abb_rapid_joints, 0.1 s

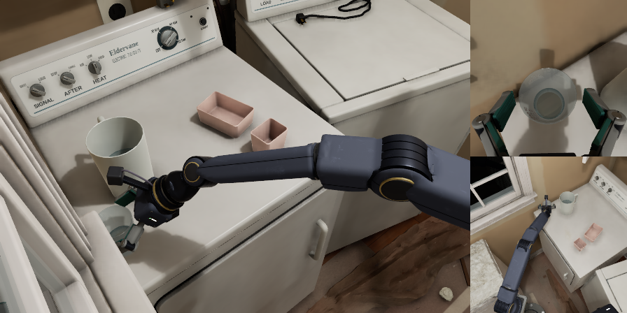R joints 7 67 -1 48 -130 -23 -60, 869 -40 991, 77 18 -62, 23 -97 0, 96. Camera 568 303 1618, 12 -65 -75, -99 -15 -3
MoveAbsJ [7.4,67.1,-1.3,47.6,-130.3,-22.7,-59.7], vmax, fine, tool0;
g_MoveTo 96.0;

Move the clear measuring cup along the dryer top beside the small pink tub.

MoveAbsJ [7.3,67.3,-1.3,47.2,-130.2,-22.7,-59.6], vmax, fine, tool0;
